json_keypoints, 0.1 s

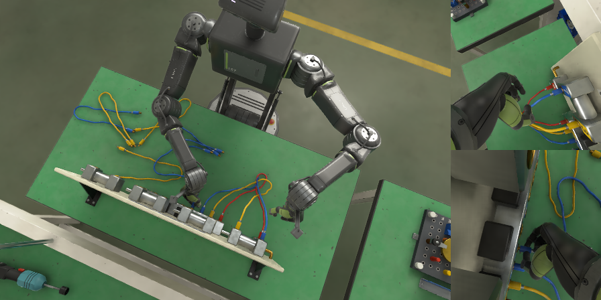R 635 20 898, 44 52 -73, -14 -77 -62, 1, tips 14 35 106, 19 57 108, 7 45 63, -10 44 56, -22 42 51. L 557 314 1083, 29 -53 -80, 5 -82 57, 15, tips 17 -26 106, 17 -68 107, 6 -44 74, -10 -41 66, -21 -39 59. Base. Camera 642 158 2110, -22 -9 -97, -39 92 0
{"right": {"points": [582.1, -42.3, 986.4, 636.1, 27.7, 904.6, 633.3, 11.9, 891.7], "thumb": [14.4, 35.2, 105.7], "index": [18.7, 56.7, 107.7], "middle": [6.6, 44.8, 62.6], "ring": [-10.0, 43.5, 56.2], "little": [-21.9, 41.7, 50.8]}, "left": {"points": [522.8, 377.6, 1178.0, 558.2, 299.2, 1092.4, 556.6, 327.9, 1072.6], "thumb": [17.4, -26.0, 106.1], "index": [17.3, -67.8, 107.5], "middle": [6.4, -43.8, 74.0], "ring": [-9.7, -40.5, 65.6], "little": [-21.1, -39.5, 59.2]}, "base": [0.0, 0.0, 0.000]}

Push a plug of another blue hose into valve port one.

{"right": {"points": [590.9, -41.7, 988.7, 645.1, 27.4, 906.3, 641.9, 12.2, 893.8], "thumb": [20.5, 58.8, 89.7], "index": [23.5, 33.8, 90.9], "middle": [6.6, 44.8, 62.7], "ring": [-10.1, 43.6, 56.2], "little": [-21.4, 41.4, 51.1]}, "left": {"points": [522.9, 377.7, 1177.9, 558.2, 299.4, 1092.3, 556.6, 328.0, 1072.6], "thumb": [17.4, -25.5, 105.9], "index": [17.7, -68.2, 107.7], "middle": [5.7, -44.0, 74.0], "ring": [-9.7, -40.5, 65.1], "little": [-20.9, -39.5, 59.4]}}
